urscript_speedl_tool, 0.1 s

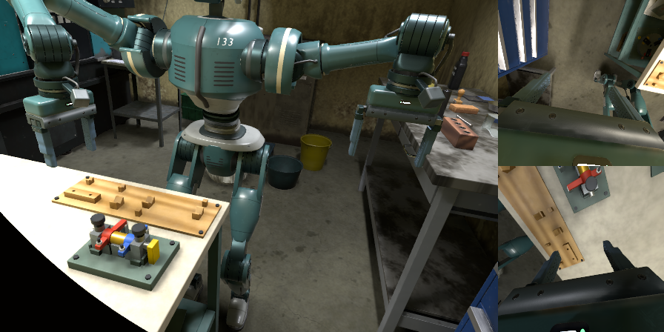R -343 299 570, 0 100 -1, -43 -1 -90, 80. L 277 237 526, 0 100 0, -97 0 26, 110. Base. Camera 488, 3 47 88, 100 -7 0

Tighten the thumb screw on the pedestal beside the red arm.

speedl(in_tool([-0.137, -0.059, -0.045, 0.00, 0.00, 0.00]), a=5) # right
rq_move(69) # right
speedl(in_tool([0.000, 0.000, 0.000, 0.00, 0.00, 0.00]), a=5) # left
rq_move(0) # left
set_base([0.000, 0.000, 0.00])
